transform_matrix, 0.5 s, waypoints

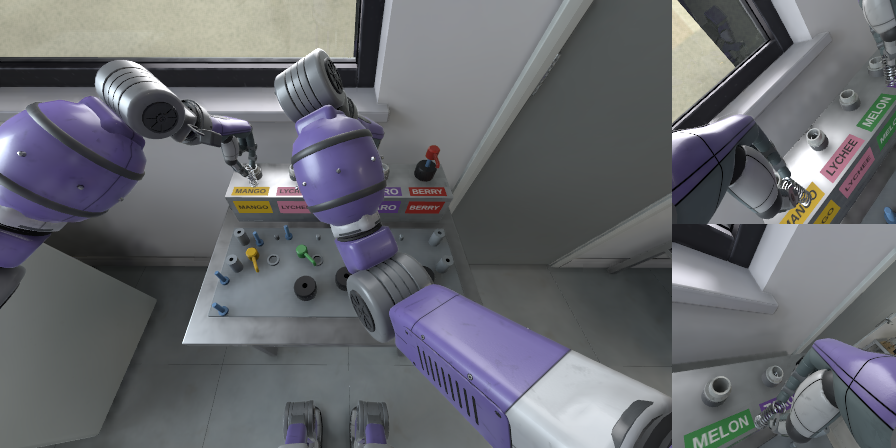R 552 -43 206, 1 -2 -100, 64 -77 3, 6, tips 15 30 124, 16 59 126, 7 45 63, -10 42 56. L 551 191 201, 3 -1 -100, -94 34 -3, 6, tips 15 -31 124, 16 -59 125, 6 -44 63, -10 -42 57. Base. Head 0 55. Camera 157 0 547, 57 0 -82, 0 -100 0
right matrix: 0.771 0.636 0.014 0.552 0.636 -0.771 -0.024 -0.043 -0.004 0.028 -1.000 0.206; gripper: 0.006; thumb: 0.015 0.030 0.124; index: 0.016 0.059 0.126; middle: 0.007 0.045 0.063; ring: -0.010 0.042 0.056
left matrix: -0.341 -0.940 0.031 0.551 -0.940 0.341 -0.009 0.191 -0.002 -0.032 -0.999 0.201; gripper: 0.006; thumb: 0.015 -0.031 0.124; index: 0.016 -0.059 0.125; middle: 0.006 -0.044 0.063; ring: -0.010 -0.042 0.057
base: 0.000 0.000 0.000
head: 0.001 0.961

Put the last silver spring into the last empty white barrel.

right matrix: 0.653 0.757 0.026 0.613 0.757 -0.653 -0.019 -0.010 0.003 0.032 -0.999 0.242; gripper: 0.000; thumb: 0.017 0.043 0.120; index: 0.018 0.047 0.121
left matrix: -0.340 -0.940 0.032 0.614 -0.941 0.340 -0.009 0.214 -0.003 -0.033 -0.999 0.242; gripper: 0.000; thumb: 0.016 -0.043 0.120; index: 0.018 -0.048 0.121
head: -0.001 0.960
